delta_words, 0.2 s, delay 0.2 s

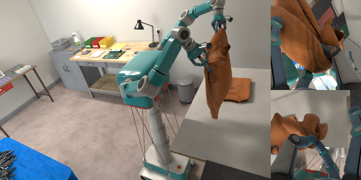R 238 505 897, 49 87 8, -87 50 -5, 0, tips 0 -8 121, 75 0 122, 0 5 118, -75 0 122. L 418 502 1206, -18 76 -62, 88 -16 -44, 0, tips 0 10 125, 76 0 122, 0 -4 127, -75 0 122. Base. Camera 2000, -13 54 83, 97 23 0

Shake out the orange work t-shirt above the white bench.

R right 0t500522481i500500500m500472474r499500500 L right 0 tipaway 0t500468473i501500500m500548452r500500500 B500500500
